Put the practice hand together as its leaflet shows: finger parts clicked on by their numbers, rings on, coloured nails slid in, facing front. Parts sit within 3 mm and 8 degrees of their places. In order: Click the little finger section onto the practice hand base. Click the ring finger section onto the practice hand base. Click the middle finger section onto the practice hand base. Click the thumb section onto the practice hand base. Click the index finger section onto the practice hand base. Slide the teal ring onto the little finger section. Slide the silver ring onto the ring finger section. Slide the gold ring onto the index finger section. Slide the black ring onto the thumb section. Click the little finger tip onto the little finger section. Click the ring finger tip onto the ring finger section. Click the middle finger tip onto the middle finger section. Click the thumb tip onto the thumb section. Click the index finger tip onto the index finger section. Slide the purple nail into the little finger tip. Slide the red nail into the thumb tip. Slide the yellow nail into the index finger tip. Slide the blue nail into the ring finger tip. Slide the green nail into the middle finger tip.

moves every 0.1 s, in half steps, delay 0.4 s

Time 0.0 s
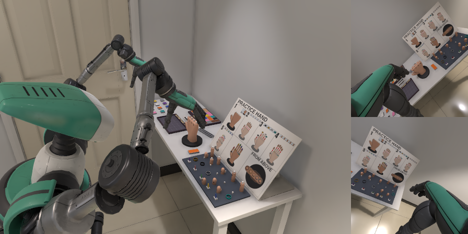C528 R510608441500600500598500521096t515488623i521606624m504606625r487607622l472604602e481589355 L468613540500600500402499479096t515512623i521394624m504394625r487393622l472396602e382621539

hold
R498496499 L498496499
R497486500e502494501 L498488499e502492501
R496474499e500486503 L496476499e500482503
R496464499501500498500e496472502 L496464499501500498500e496468502
R494460498e493464499 L496458499e490456500
R496450499e489456501 L498448499e485442496
R498444499e488454506 L498442499e484430492
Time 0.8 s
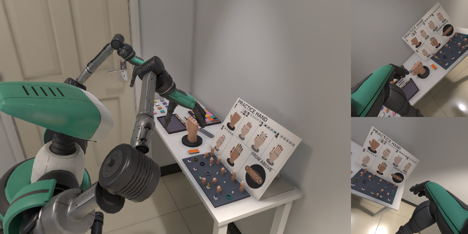C528 R510607441500600500598500521096t515488623i521606624m504606625r487607622l472604602e481589355 L468612540499600500402499479096t515512623i521394624m504394625r487393622l472396602e382620539

R500448500e489456504 L500446500498500499500e484432492
R500452500e489456501 L500452500e484440494
R500454500e487454500 L500452500e484440494
R500458500e487456500 L500456500e487442494
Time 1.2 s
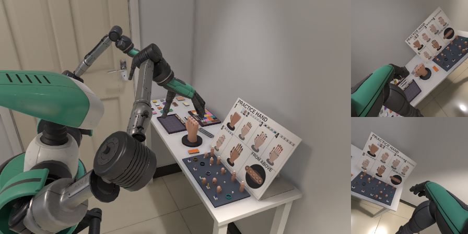C528 R509597440501600501598499521096t515488623i521606624m504606625r487607622l472604602e480582355 L467602540500600500402500479096t515512623i521394624m504394625r487393622l472396602e381611539

R500460500e490458500 L501458498e488446495
R500458500e490458500 L501460498e488446495
R500452500e489454501 L501454498e488440495
R500454500e489454501 L500452500e489438494
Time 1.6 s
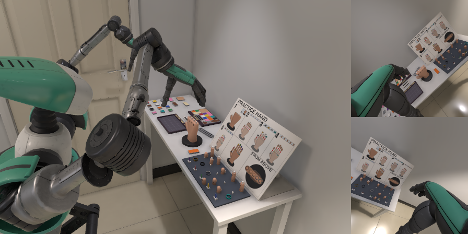C528 R509587440500600501598500521096t515488623i521606624m504606625r487607622l472604602e477573356 L467592540501600499402500479096t515512623i521394624m504394625r487393622l472396602e377598537

R500456500e489454501 L500454500e489440494
R501460498e490458499 L500460500e491444495
R501456498e489458501 L503458500e491444495
R500458500e490458502 L503456500e494444495
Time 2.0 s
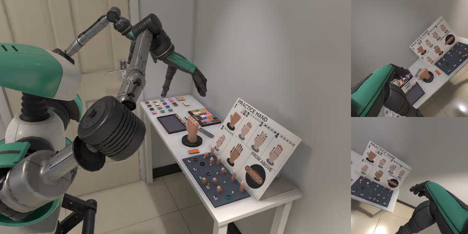C528 R509578440500600501598500521096t515488623i521606624m504606625r487607622l472604602e475564356 L467583540501600499402500479096t515512623i521394624m504394625r487393622l472396602e375586536

R500460500e490458502 L501458498e493446496
R500458500e493458502 L500458500e494448498
R503456500e493456502 L500456500e494446498
R502452501e492454504 L502452501e495440496
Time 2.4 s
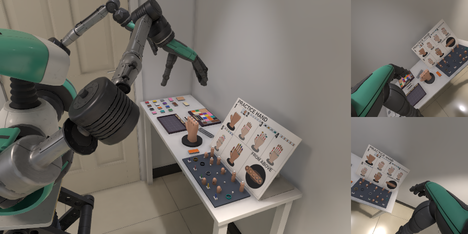C528 R509569440500600501598500521096t515488623i521606624m504606625r487607622l472604602e473555356 L467574540500600499402500479096t515512623i521394624m504394625r487393622l472396602e373574535

R502454501e492454504 L501452498502500501500e497440495
R500456500e493456502 L501456498e497446497
R501458498e493456502 L501456498e497448497
R501456498e493458502 L503456500e497448497
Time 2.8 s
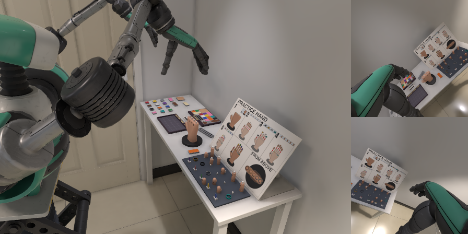C528 R510561440500600501598500521096t515488623i521606624m504606625r487607622l472604602e471547357 L467566540500600499402500479096t515512623i521394624m504394625r487393622l472396602e371562534

R503458500e495460503 L503458500e497450497
R503462500e496460502 L502460501e497454500
R503466500e497460500 L500464500e496458502
R500472500e500464497 L500472500e497466503
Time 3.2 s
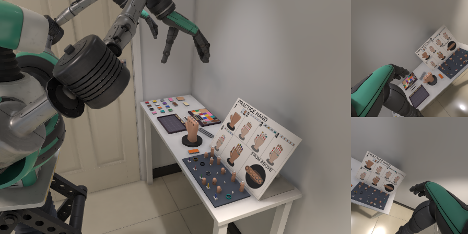C528 R510552441500600501598500521096t515488623i521606624m504606625r487607622l472604602e469538357 L467557540500600500402500479096t515512623i521394624m504394625r487393622l472396602e371551534

R500482500499500502500e503478500 L501484498e499478502
Le503492503
hold
L502498501
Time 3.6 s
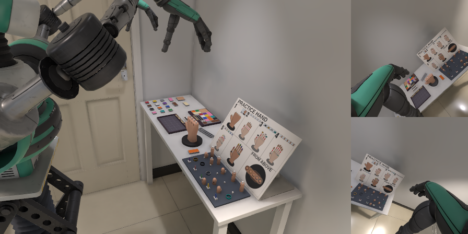C528 R510544441500600501598499521096t515488623i521606624m504606625r487607622l472604602e468529358 L468549540500600500402500479096t515512623i521394624m504394625r487393622l472396602e370541533

hold
hold
hold
B501501499
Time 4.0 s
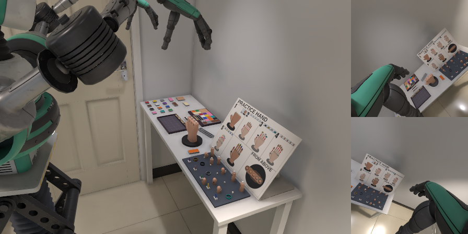C528 R510543441500600500598500521096t515488623i521606624m504606625r487607622l472604602e469527358 L468548540500600500402500479096t515512623i521394624m504394625r487393622l472396602e370539534

B506505495
B514512488
L505502504499500502500 B522518481
B528524475
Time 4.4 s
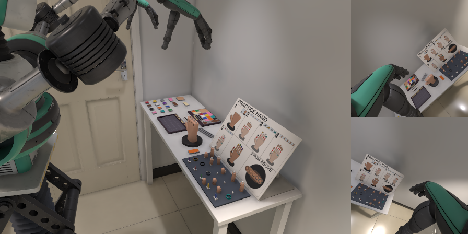C528 R510543441500600500598500521096t515488623i521606624m504606625r487607622l472604602e469527358 L468548540500600500402500479096t515512623i521394624m504394625r487393622l472396602e370539534

B534528470
B539532466
B542533464
B542535463
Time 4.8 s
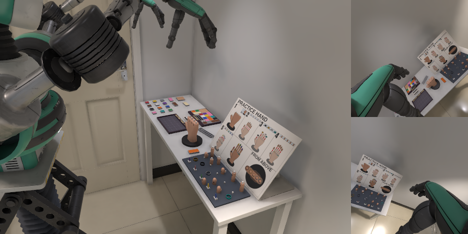C528 R514542441500600501598500518096t515488623i521606624m504606625r487607622l472604602e471527360 L474547541500600500402500482096t515512623i521394624m504394625r487393622l472396602e377539539

B542534463
B539532465
B535529469
B529525474
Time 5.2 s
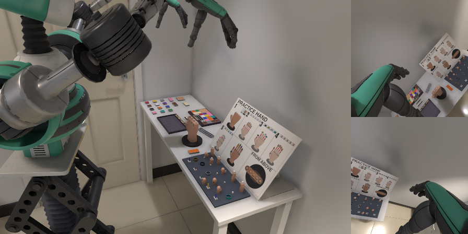C528 R531543446500600500600500508096t515488623i521606624m504606625r487607622l472604602e478527368 L502548550499600500400499492096t515512623i521394624m504394625r487393622l472396602e401539555

B524519480
B516513487
B507506493
hold
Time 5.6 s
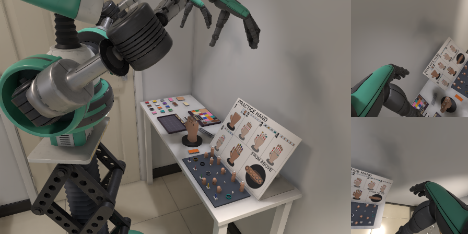C528 R547543449499600500600501498096t515488623i521606624m504606625r487607622l472604602e486527376 L528548555499600500400499501096t515512623i521394624m504394625r487393622l472396602e428538568

hold
hold
hold
hold
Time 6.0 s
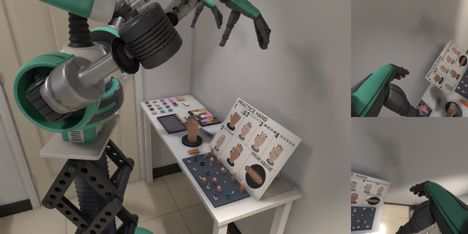C528 R553544449499600500600501495096t515488623i521606624m504606625r487607622l472604602e490527379 L538548556499600500400499505096t515512623i521394624m504394625r487393622l472396602e440538574

hold
hold
hold
hold
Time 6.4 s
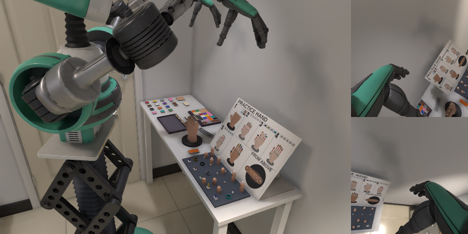C528 R551543448500600500600500495096t515488623i521606624m504606625r487607622l472604602e490527379 L536548555500600500400500505096t515512623i521394624m504394625r487393622l472396602e440538574

hold
E502507
E507530
E514563
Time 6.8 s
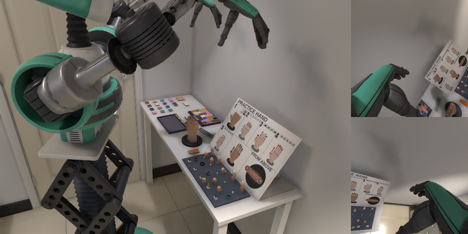C528 R552543448500600500600500495096t515488623i521606624m504606625r487607622l472604602e490527379 L536548555499600500400499505096t515512623i521394624m504394625r487393622l472396602e440538574

E521595
E525613
E525610
E519585
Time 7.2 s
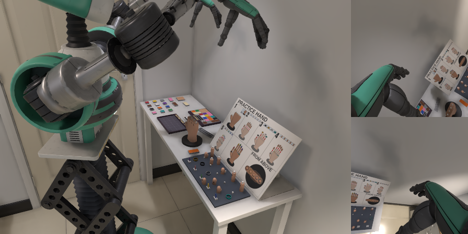C528 R552543448500600500600500495096t515488623i521606624m504606625r487607622l472604602e490527379 L536548555499600500400499505096t515512623i521394624m504394625r487393622l472396602e440538574

hold
hold
hold
hold
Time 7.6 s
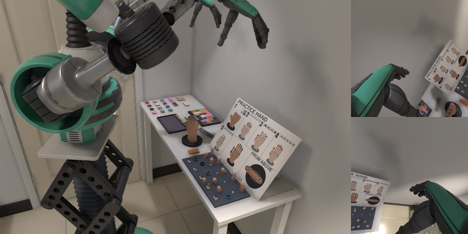C528 R552543448500600500600500495096t515488623i521606624m504606625r487607622l472604602e490527379 L536548555499600500400499505096t515512623i521394624m504394625r487393622l472396602e440538574

hold
hold
hold
hold
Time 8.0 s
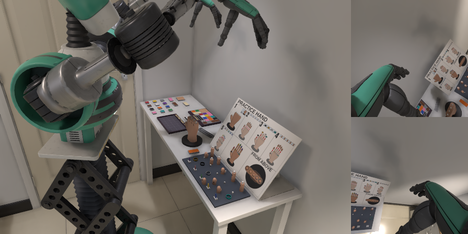C528 R552543448500600500600500495096t515488623i521606624m504606625r487607622l472604602e490527379 L536548555499600500400499505096t515512623i521394624m504394625r487393622l472396602e440538574

Li498500500m500512501r500507501l500501500
Li496500500m500543488r500533498l502518507
Li495500500m501559464r502562474l505549500
Li496500500m502546454r502556453l507563475
Lm502522464r503533451l505546453
Lm501505484r502508471l503518460
Lm501502493l500501479
Lm500500495l501500496
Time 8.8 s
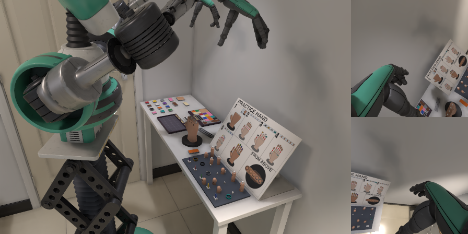C528 R552543448500600500600500495096t515488623i521606624m504606625r487607622l472604602e490527379 L536548555499600500400499505088t515512623i518395624m504422621r487414622l473405606e440538574

L500502500r500499496l501499496
L501516506501496503500
L505544515500490507500l500500498
L510580525500484512500
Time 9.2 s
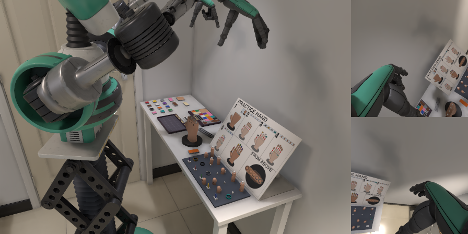C528 R552543448500600500600500495096t515488623i521606624m504606625r487607622l472604602e490527379 L536548555499600500400499505071t515512623i515395624m506456578r490460570l478462563e440538574

L512614529500480514500e514562519
L511644526502476518500e523582520
L511666512504474519500l500499500e527600517
L513680492508474517500e531608511
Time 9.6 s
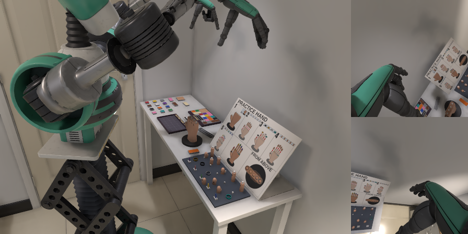C528 R552543448500600500600500495096t515488623i521606624m504606625r487607622l472604602e490527379 L536551556497600500400497502072t515512623i515395624m506456574r490460567l479461560e440540574

L512682463510478514500e532614502
L510678433511482509500e541618488
L510656404509486501500e540618478
L508632381507490493500e541612467
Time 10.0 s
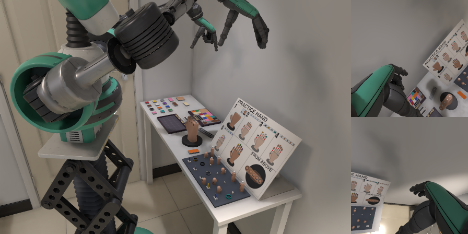C528 R552543448500600500600500495096t515488623i521606624m504606625r487607622l472604602e490527379 L538579561485599499402486486072t515512623i515395624m506456574r490460567l479461560e444555578

L505608367504494486500e539606458
L504576362500498481500
L502550365497500479500
L499530380494500480500
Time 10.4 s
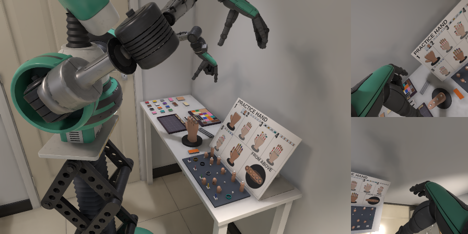C528 R552543448500600500600500495096t515488623i521606624m504606625r487607622l472604602e490527379 L540613549479598503406481472072t515512623i515395624m506456574r490459567l479461560e452579576

L497514402495500482500
L494506432494500487500
L496500462495502492500
hold
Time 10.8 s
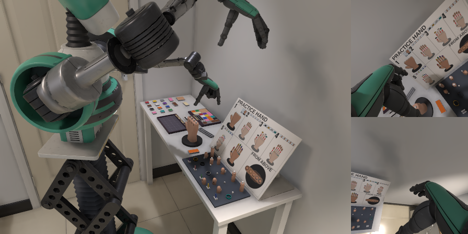C528 R552543448500600500600500495096t515488623i521606624m504606625r487607622l472604602e490527379 L542630522490599504405491470072t515512623i515395624m506456574r490459567l479461560e459598567

hold
L500500500500500500500
hold
Lt500499500i500505501
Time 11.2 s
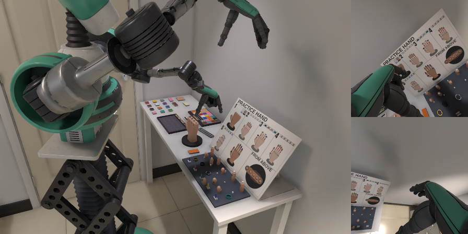C528 R552543448500600500600500495096t515488623i521606624m504606625r487607622l472604602e490527379 L541632506500600500405500470072t515512623i515395624m506456574r490459567l479461560e463605562

L502502501t500494502i500512502
L504506500t500489501i500516501
L508514498500498500500t500485501i500514500
L511520498t500488500i500511500
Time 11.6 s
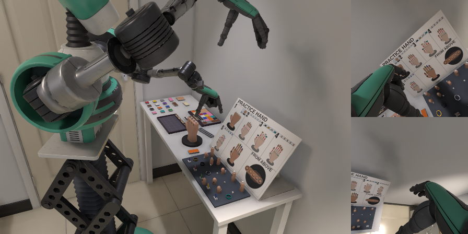C528 R552543448500600500600500495096t515488623i521606624m504606625r487607622l472604602e490527379 L541632506500600500404500471072t515512623i515395624m506456574r490459567l479461560e463605561

L514526497500498500500t500490500i500512500
L514532497500498500500t500489500i500513500
L515538495t500488500i500512500
L517542496500496500500t500490500i500512500
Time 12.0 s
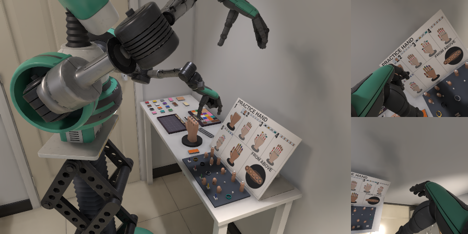C528 R552543448500600500600500495096t515488623i521606624m504606625r487607622l472604602e490527379 L542633506500600500405500470053t515502625i515411625m506456574r490459567l479461560e463606561

L518544498t500491500i500511500
L519546496500496500500t500491500i500505500
L519546496t500490500i500505500
L517546496500498500500t500492500i500501500
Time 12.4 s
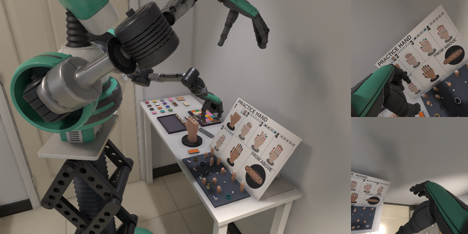C528 R552543448500600500600500495096t515488623i521606624m504606625r487607622l472604602e490527379 L545640505500600500405500469032t515488625i515425625m506456574r490459567l479461560e463608559

L516546498501498498500t500492498i501512497m500500499r500500498l500500499
L517548496501496498500t500498500i500501500m500500501r500500499l500501500
L517548496t500496499i500504499m500500501
L517546496500498500500t501486496i501510496m500500498r500500498l500500498
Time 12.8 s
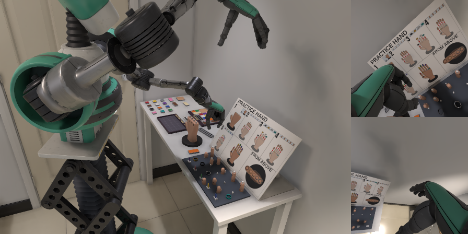C528 R552543448500600500600500495096t515488623i521606624m504606625r487607622l472604602e490527379 L548648504499600500406499467018t515479625i516434625m506456574r490459567l479461560e464612555

L514548497500498500500t500499500i499497500m500500499r500500501l501500500
L514548497t500495499i500503499m500500499r499500500l501499499
L511548498t499507502i498491503m500500501r500500502l500500501e503510488
L510548499500498500500i499495502m500500501e505508489
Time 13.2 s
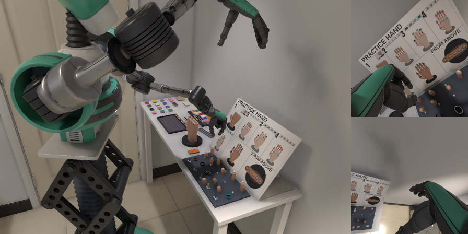C528 R552543448500600500600500495096t515488623i521606624m504606625r487607622l472604602e490527379 L552659503500600501406500465008t515471624i516439625m506456574r490459565l478461560e465615552

L510544499l500500501
L508544498498498499500t500502501
L506540499
L504536500
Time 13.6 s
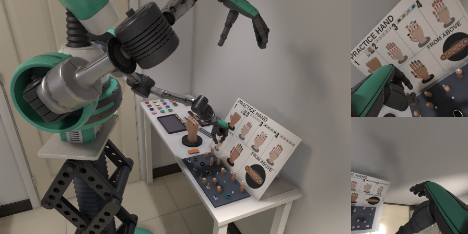C528 R552543448500600500600500495096t515488623i521606624m504606625r487607622l472604602e490527379 L555669503499600501407499465001t515465623i516442624m506456573r490460566l479461559e465618548

L503528499
L501524498
L500520500
L500518500
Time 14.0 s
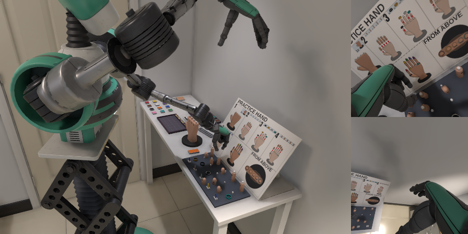C528 R552543448500600500600500495096t515488623i521606624m504606625r487607622l472604602e490527379 L557678503499600500407499463008t515470624i515437626m506456574r490460566l479461560e466620546

L500510500500498500500
L500504500
hold
hold
